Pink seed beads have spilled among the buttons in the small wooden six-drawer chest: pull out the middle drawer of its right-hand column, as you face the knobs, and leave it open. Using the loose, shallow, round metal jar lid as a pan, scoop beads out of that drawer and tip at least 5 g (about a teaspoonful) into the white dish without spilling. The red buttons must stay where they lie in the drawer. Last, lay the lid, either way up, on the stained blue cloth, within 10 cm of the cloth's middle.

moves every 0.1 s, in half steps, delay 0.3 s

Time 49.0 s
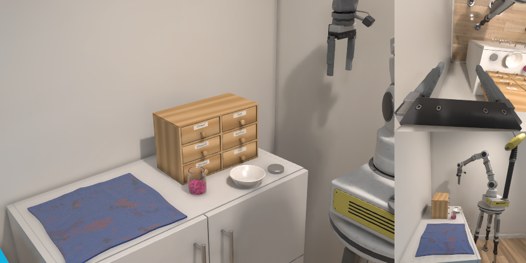C523 R607603591500600500420500440080e613508512

hold
R500496500
R500484500e500484500
R500466500e500466500
R500450500e500454500
R500446500e500452498
R500448500e500454498
R500450500e500454498
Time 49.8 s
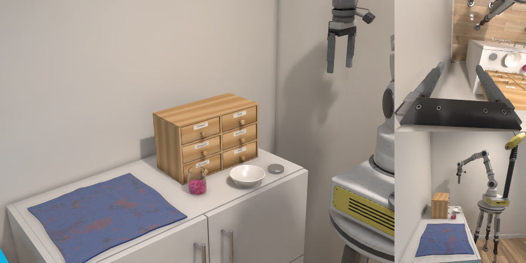C523 R607599591500600500420500440080e613502511

R500456500e500456500
R500456500e500456500
R500458500e500456502
R500460500e500456502
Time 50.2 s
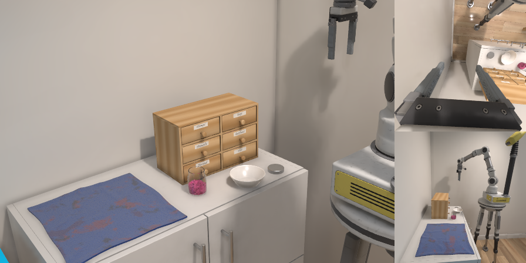C523 R607588591500600500420500440080e613493511

R500470500e499458506
R500484500e499472504
hold
hold
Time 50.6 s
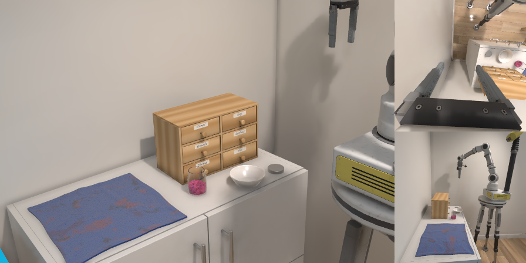C523 R607580591500600500420500440080e613485511

hold
hold
hold
R462530486497502504467
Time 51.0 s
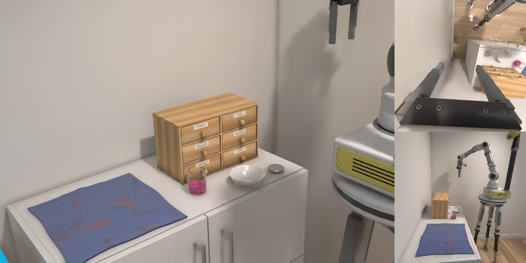C523 R607579591500600500420500440080e613483512

R425560473497502506466
R398580465497502508500
R400578465501502508500
R400580463504504511500
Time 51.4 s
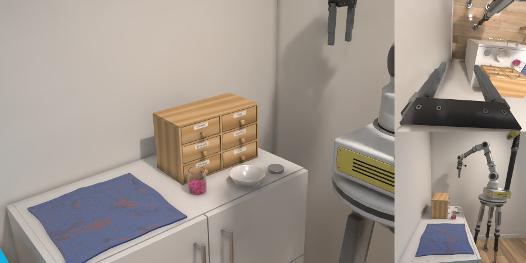C523 R601584588498600499420498441056e612484513

R400580463508504511500
R400578465512504512500
R402576467518502513500
R402576467524502516500
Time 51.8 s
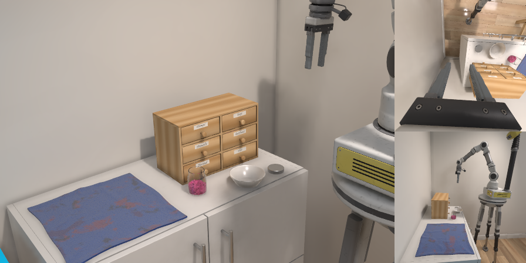C523 R583598582493600500419494442046e608485515

R402576465528502518500
R402578465534502519500
R402576467538502520500
R403578472538502520500
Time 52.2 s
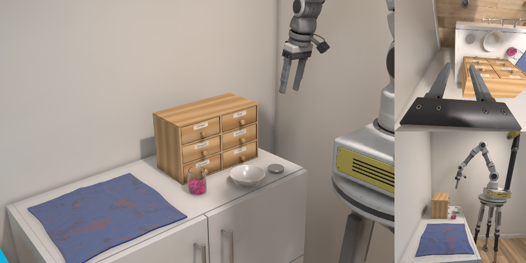C523 R561616575482597516418495443046e600487518

R414576483534502517500
R427578499528500514500
R442574512523500509500
R464550513
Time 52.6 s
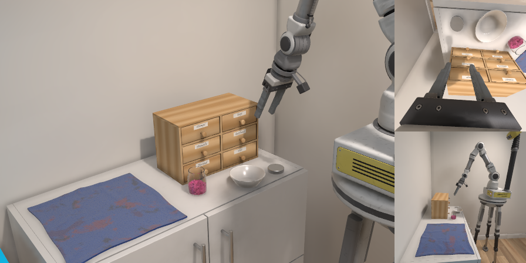C523 R542631569471588538418498443046e581495522

R485520506
R500500502502500502500
R502500500
hold
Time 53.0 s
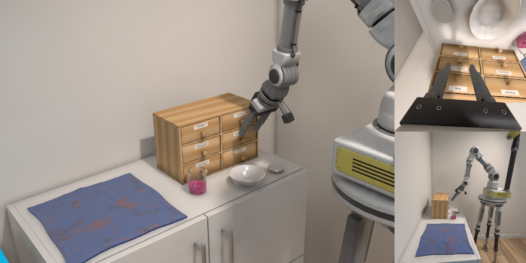C523 R534642571468582547418500443046e569506527

hold
R492524515500500500495
R486546528
R483552530500502500495
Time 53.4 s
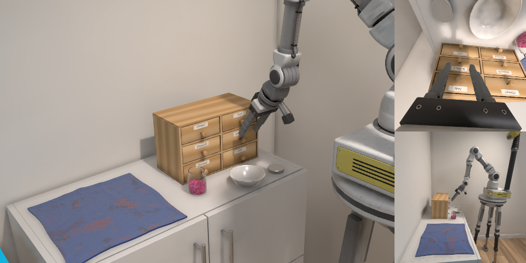C523 R534642571467582547418500443046e569506528

R487538522
R492522511500500500495
R497508506
R500500500500500500495
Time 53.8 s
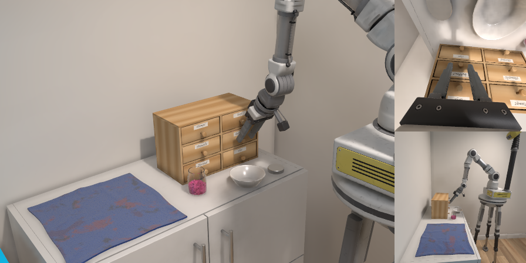C523 R532650575467582547418500443037e565514533

R500498500
R500500500500500500495
hold
R500500500500500500495
